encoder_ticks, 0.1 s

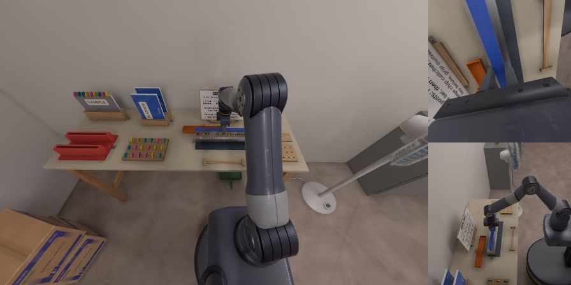R joints -10 48 69 0 63 -79, 586 95 120, -1 0 -100, -100 2 1, 23. Torso joints 505. Base. Head 0 52. Camera 17 154 723, 61 0 -79, 0 -100 0
1932,2595,2836,2047,2766,1151,23,505,0,0,2048,2047,2639

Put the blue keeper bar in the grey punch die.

1931,2596,2838,2047,2762,1151,12,505,0,0,2048,2046,2639
